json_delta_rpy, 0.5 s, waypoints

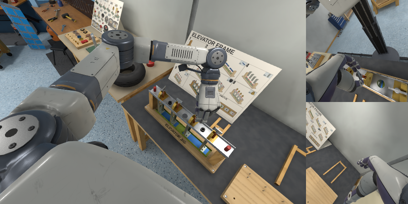R 391 -471 556, 0 0 -100, 100 0 0, 96, tips 15 -12 123, 21 106 124, 4 106 125, -13 107 122, -28 104 102. L 470 56 228, 0 0 -100, 86 51 0, 31, tips 15 -27 125, 24 -74 126, 7 -72 126, -10 -40 66, -22 -40 58. Base. Camera 112 41 700, 51 34 -79, 56 -83 0

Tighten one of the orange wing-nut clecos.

{"right": {"position": {"x": 0.7, "y": 1.1, "z": 0.1}}, "left": {"position": {"x": 0.3, "y": 0.7, "z": -0.3}, "rotation": {"roll": -0.1, "pitch": 0.1, "yaw": -0.2}, "grip": 0.25, "thumb": {"thumb_x": -1.2, "thumb_y": -0.5, "thumb_z": -0.2}, "index": {"index_x": 0.0, "index_y": 5.7, "index_z": -0.7}, "middle": {"middle_x": -0.2, "middle_y": 4.9, "middle_z": -1.7}, "ring": {"ring_x": -0.1, "ring_y": -0.1, "ring_z": -0.4}, "little": {"little_x": 0.8, "little_y": 0.1, "little_z": 1.2}}, "base": {"forward": 0.0, "left": 0.1, "turn_left": 0.0}}
